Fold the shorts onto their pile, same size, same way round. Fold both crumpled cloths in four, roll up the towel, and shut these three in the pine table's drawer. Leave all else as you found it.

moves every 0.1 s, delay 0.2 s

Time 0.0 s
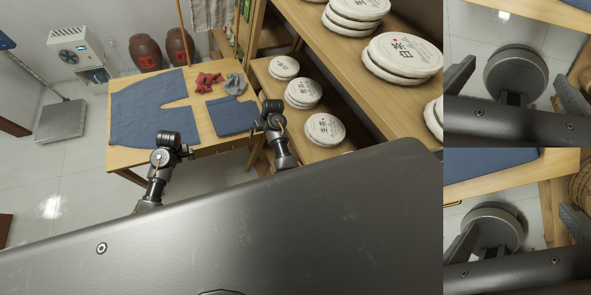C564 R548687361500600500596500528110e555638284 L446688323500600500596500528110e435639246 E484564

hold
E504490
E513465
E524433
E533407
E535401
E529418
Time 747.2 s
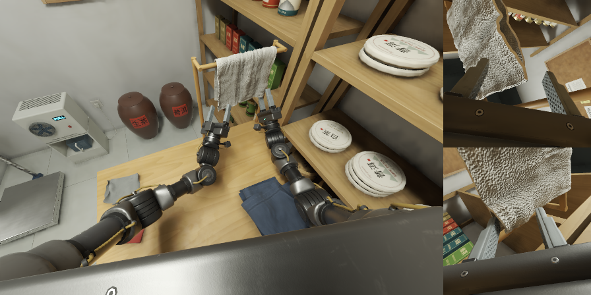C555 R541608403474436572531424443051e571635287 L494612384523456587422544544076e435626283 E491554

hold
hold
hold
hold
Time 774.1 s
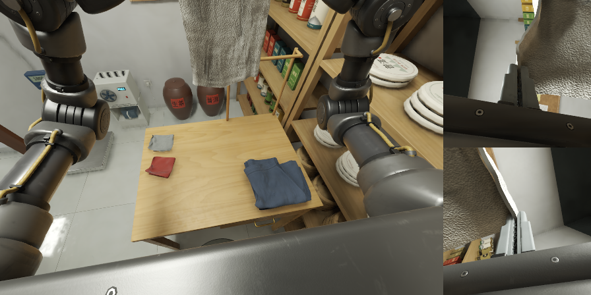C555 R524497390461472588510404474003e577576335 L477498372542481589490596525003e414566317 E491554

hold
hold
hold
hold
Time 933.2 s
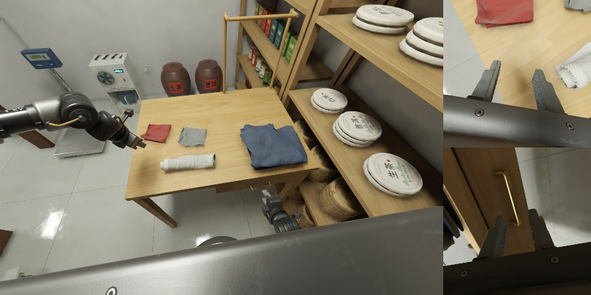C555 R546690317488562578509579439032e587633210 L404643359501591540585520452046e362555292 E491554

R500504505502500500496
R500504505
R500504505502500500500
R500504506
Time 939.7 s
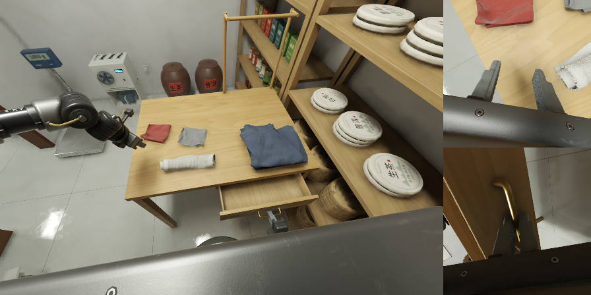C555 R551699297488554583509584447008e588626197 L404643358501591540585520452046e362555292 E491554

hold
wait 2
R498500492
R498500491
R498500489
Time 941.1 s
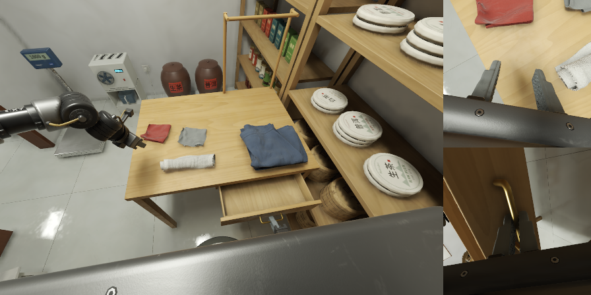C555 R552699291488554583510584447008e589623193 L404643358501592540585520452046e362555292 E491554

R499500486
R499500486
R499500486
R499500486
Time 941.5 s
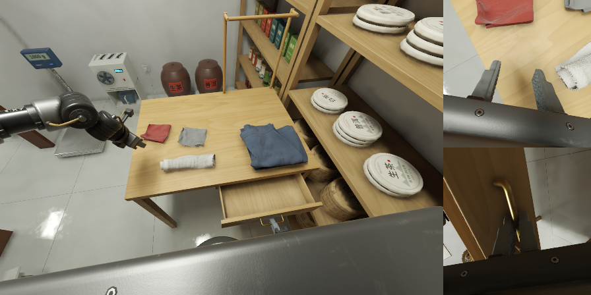C555 R552699289488554583510584447008e589622192 L404643358501592540585520452046e362555292 E491554

R499500486
R499500486
R499500487
R499500487
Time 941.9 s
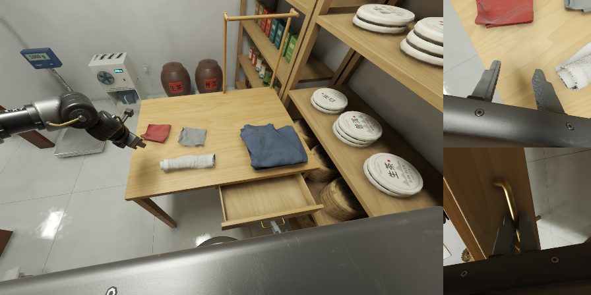C555 R553699286488554583510584447008e589620190 L404643358501592540585520452046e362555292 E491554

R499500487
R499500486
R499500486
R499500486
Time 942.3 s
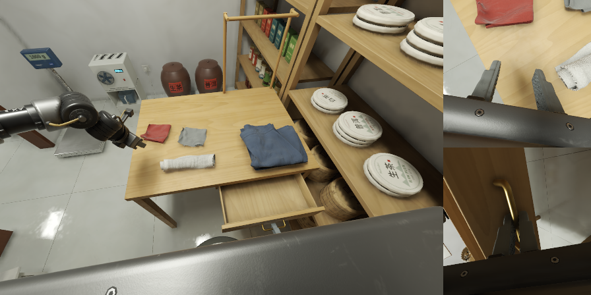C555 R553699284488554583510584447008e590619189 L404643358501592540585520452046e362555292 E491554

R499500486
R499500486
R499500486
R499500486
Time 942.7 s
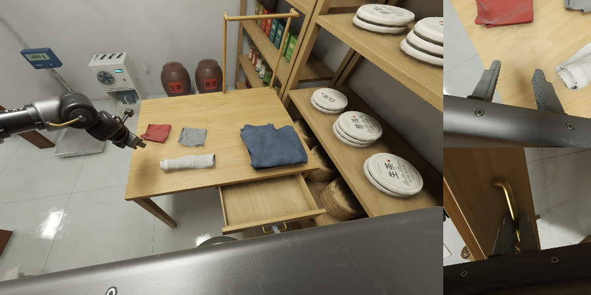C555 R554699282488554583510584447008e590618187 L404643358501592540585520452046e362555292 E491554

R500500487
R500500487
R500500486
R500500486
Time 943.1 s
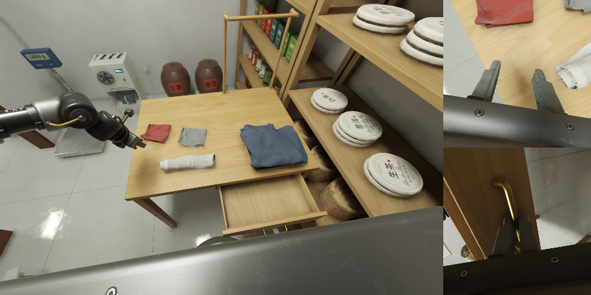C555 R554699279488554583510584447008e590617186 L404643358501591540585520452046e362555292 E491554

R500500486
R500500487
R500500486
R500500486
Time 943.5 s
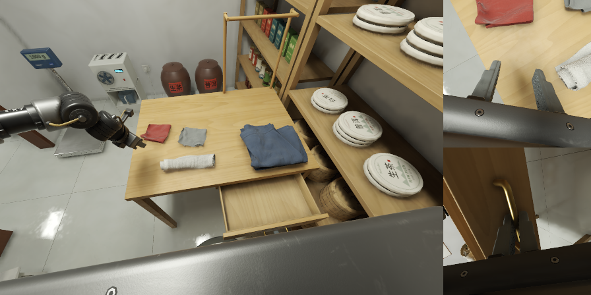C555 R555699277488554583510584447008e590616185 L404643358501591540585520452046e362555292 E491554

R500500486
R500500487
R500500486
R500500486
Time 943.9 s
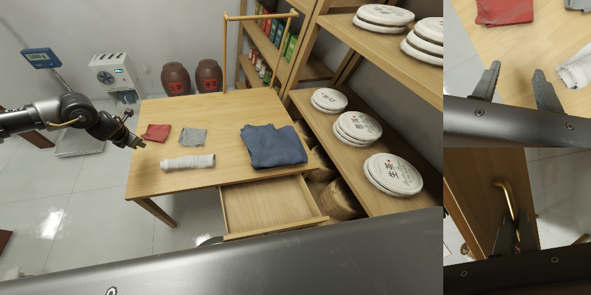C555 R555699274488554583510584447008e590615184 L404643358501591540585520452046e362555292 E491554

R500500486
R500500487
R500500487
R500500486
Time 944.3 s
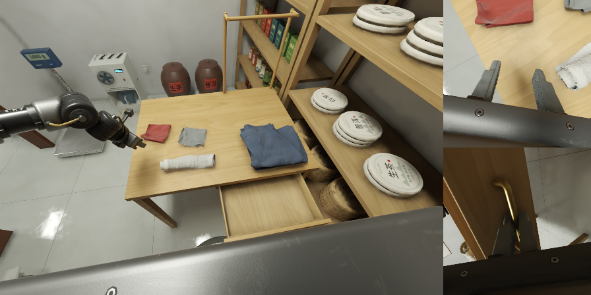C555 R556699272488554583510584447008e590613182 L404643358501591540585520452046e362555292 E491554

R500500486
R500500486
R500500487
R500500486
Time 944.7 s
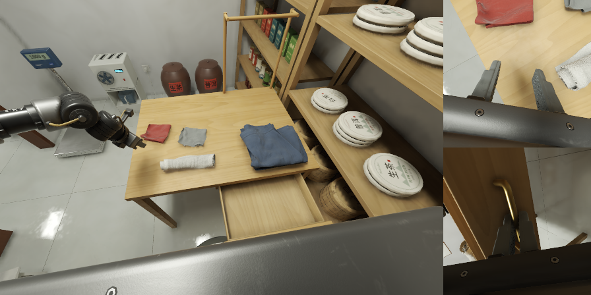C555 R556699269488554583510584447008e590612181 L404643358501591540585520452046e362555292 E491554

R500500486
R500500486
R500500487
R500500486
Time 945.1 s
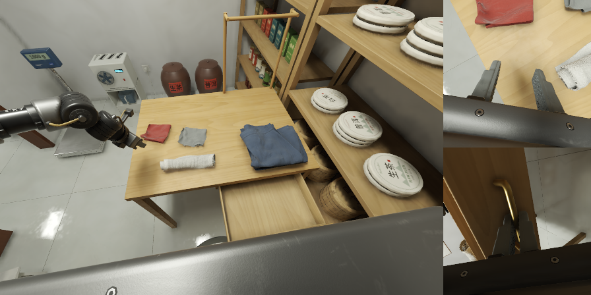C555 R556699267488554583510584447008e590611180 L404643358501591540585520452046e362555292 E491554

R500500486
R501500486
R500500486
R500500486
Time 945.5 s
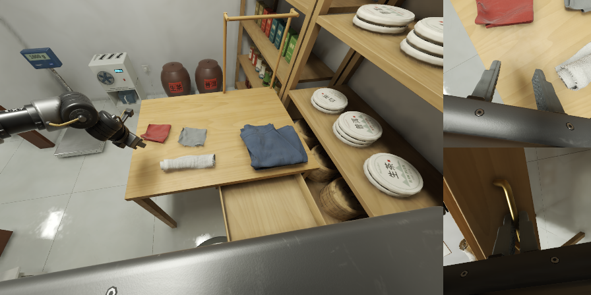C555 R557699264488554583510584447008e590610179 L404643358501591540585520452046e362555292 E491554

R500500487
R500500487499500501500
R501500486
R501500486
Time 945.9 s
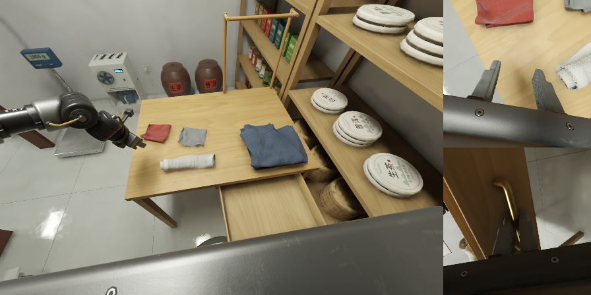C555 R557699262488554583510584447008e590609178 L404643358501591540585520452046e362555292 E491554

R501500486
R501500487
R501500488
R500500489
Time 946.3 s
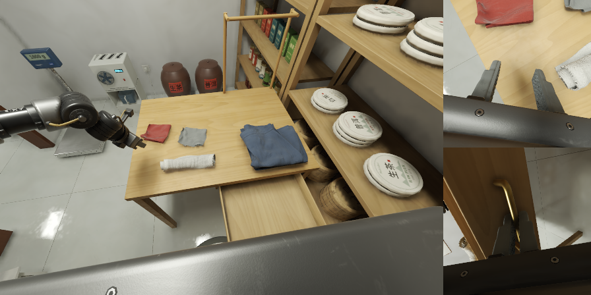C555 R558699260488554583510584447008e590608177 L404643358501591540585520452046e362555292 E491554

hold
hold
hold
L504500498499502500503
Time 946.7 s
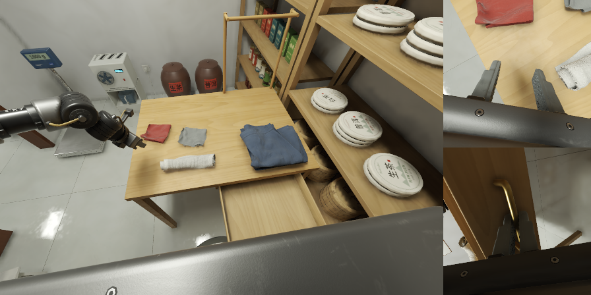C555 R558699258488554583510584447008e590607177 L404643358501591540585520452046e362555292 E491554

L508501498498504501507
L515503497497507502500
L520505496496509502513
L527507494495513503500
L531507494494515503507
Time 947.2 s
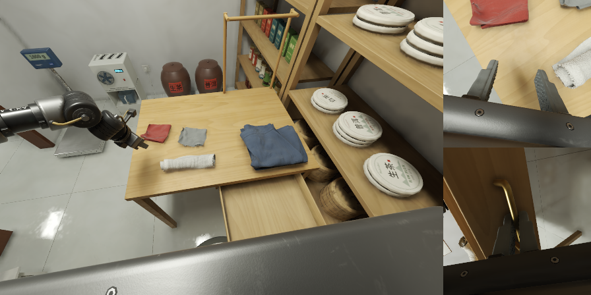C555 R558699258488554583510584447008e590607177 L407643358502592538583520448053e364555294 E491554

L533508494493516504500
L533508494492516504507
L534508493492517504500e530498522
L534508493493517503506e531497521
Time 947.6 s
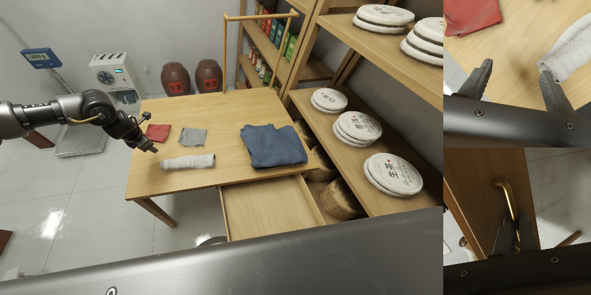C555 R558699258488554583510584447008e590607177 L418646356504595531571519432067e371556300 E491554

L534507493493516503500e531499519
L533508493493516504507e534502519
L534508493492516504500e536502518
L533508493493517504507
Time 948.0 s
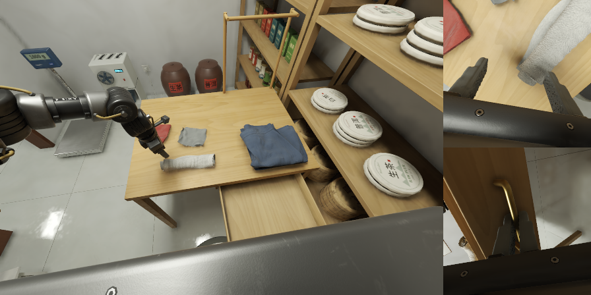C555 R558699258488554583510584447008e590607177 L431650354505598520554514417080e382555308 E491554

L533507494493516503500
L532508493493516503505
L529507494493514503500
L524505495495512503500
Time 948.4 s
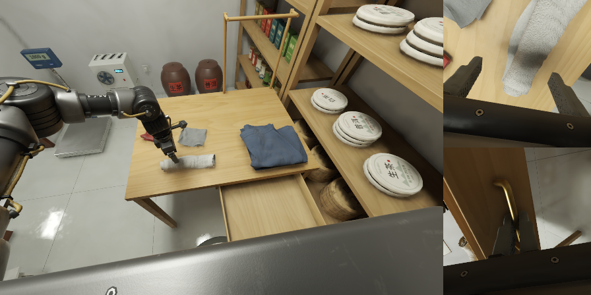C555 R558699258488554583510584447008e590607177 L443653352503600509534508406094e396556314 E491554

L518503496496509502500
L512502497498506501500
L506501498499504501500
hold
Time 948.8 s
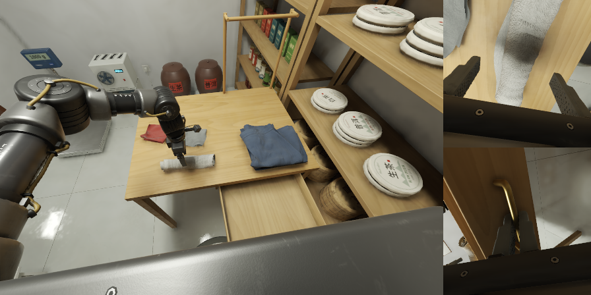C555 R558699258488554583510584447008e590607177 L453656350501600501518501402099e408558318 E491554

hold
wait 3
L499499498
hold
hold
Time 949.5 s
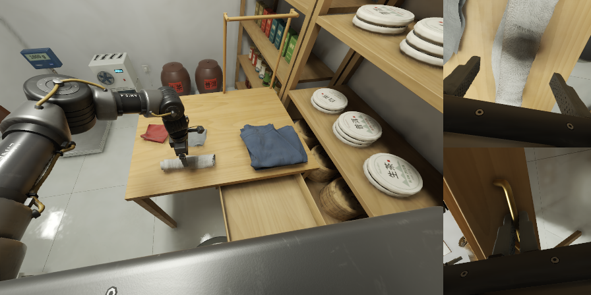C555 R558699258488554583510584447008e590607177 L455656350500600500515500401099e411558319 E491554

hold
L500501500
L500505501
L500510501
L500515502499500500503
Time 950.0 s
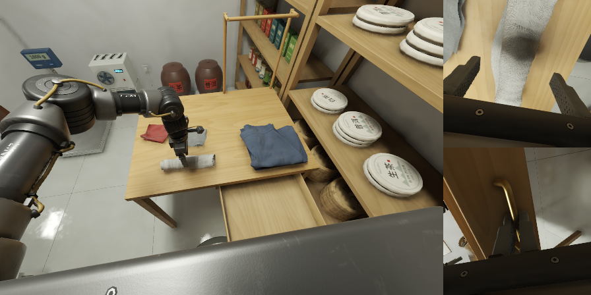C555 R558699258488554583510584447008e590607177 L454656350500600500515500401099e410558319 E491554

L500519502
L501522502
L500524501
L500524500
